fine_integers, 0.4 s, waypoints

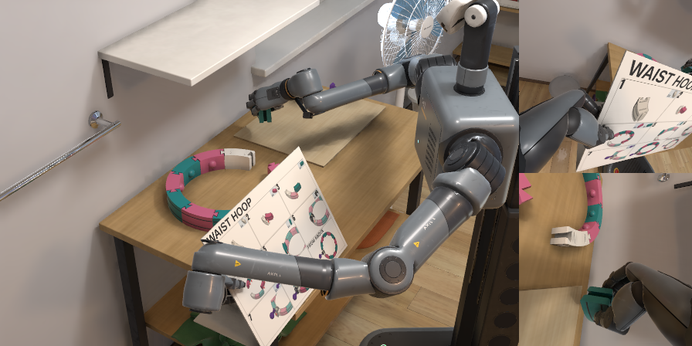R 515 -491 135, 12 -71 -70, 98 17 0, 32, tips 16 23 123, 26 70 125, 6 72 124, -14 62 120. L 581 301 148, -67 -55 -50, -74 44 51, 0, tips 17 -39 124, 24 -52 126, 6 -53 124, -13 -54 121. Camera 510 1409 1205, 1 -82 -57, -100 0 -2
51489,-49071,13549,15730,18755,-6659,3184,1614,2263,12304,2565,7042,12480,560,7152,12441,-1394,6185,11950,58058,30081,14810,12811,-16565,370,0,1735,-3932,12384,2392,-5233,12551,560,-5328,12417,-1320,-5409,12093

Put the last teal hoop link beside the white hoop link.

53108,-39799,12516,12744,20446,-5360,1715,2123,5344,11225,2368,4966,11868,560,6090,12129,-1434,6257,11947,58037,30081,14852,12821,-16548,358,0,2417,-7135,10782,2190,-3202,11640,560,-4530,12022,-1419,-5089,11973
